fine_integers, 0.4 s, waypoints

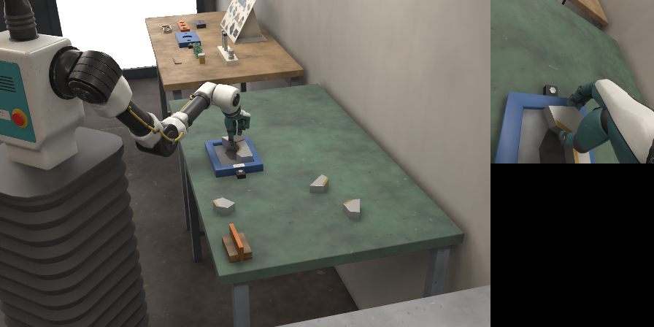R 632 -195 50, 0 0 -100, 98 20 0, 40, tips 15 19 124, 24 72 125, 6 75 126, -10 42 56, -22 42 51. Base. Camera -919 -1071 918, 77 42 -48, 46 -89 -3
63204,-19518,4974,-19874,-24294,15,4027,1467,1865,12438,2405,7250,12514,609,7533,12588,-1010,4241,5612,-2177,4159,5115,0,0,0

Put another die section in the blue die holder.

63283,-19522,4356,-19877,-24306,17,1282,1620,3353,12137,2307,6545,12412,613,6718,12385,-1056,4193,5653,-2138,4158,5118,0,-2,-1
